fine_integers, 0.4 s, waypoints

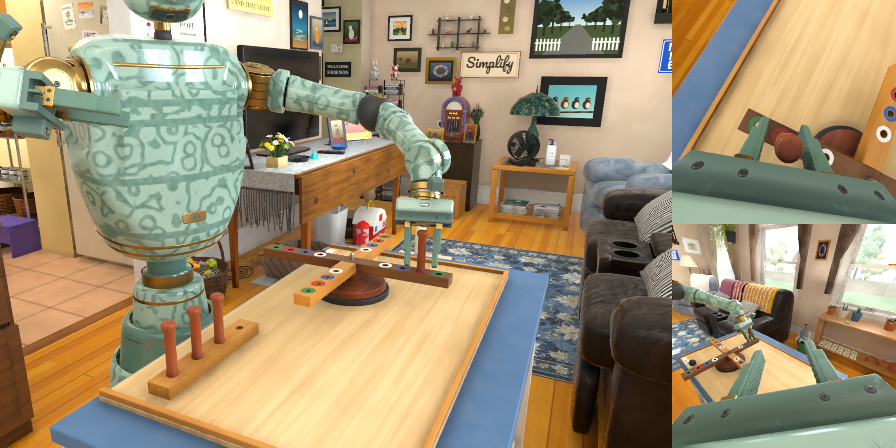R 490 -295 1183, 56 81 -15, 81 -51 30, 56. L 617 222 885, 26 -39 -88, -83 -55 0, 42. Base. Camera 1180 -584 1230, -68 68 -27, 71 71 1
48964,-29473,118307,-16983,-12562,-17159,5588,61701,22154,88458,25041,-13426,6291,4178,0,0,0

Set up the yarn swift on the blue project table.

50286,-28787,107991,-20808,-12433,-13898,4191,59291,22183,97721,24758,-13429,6572,4178,-10,-8,-3
